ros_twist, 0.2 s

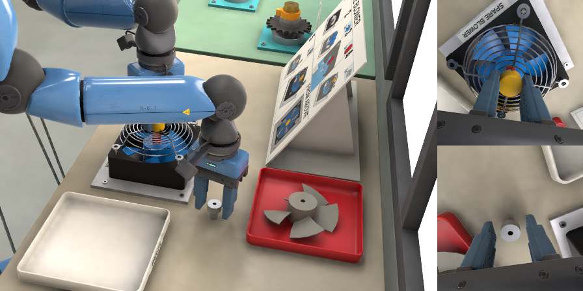R 477 -171 31, 0 0 -100, -90 44 0, 43. L 362 -20 107, 1 0 -100, 83 56 1, 30. Base. Camera 435 -988 746, 4 81 -58, 100 -1 6

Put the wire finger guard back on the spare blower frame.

right_twist: {linear: {x: 0.000, y: 0.000, z: 0.000}, angular: {x: 0.00, y: 0.00, z: 0.00}}
right_gripper: {position: 0.043}
left_twist: {linear: {x: 0.001, y: -0.003, z: -0.034}, angular: {x: 0.00, y: 0.00, z: 0.00}}
left_gripper: {position: 0.000}
cmd_vel: {linear: {x: 0.000, y: 0.000}, angular: {z: 0.00}}
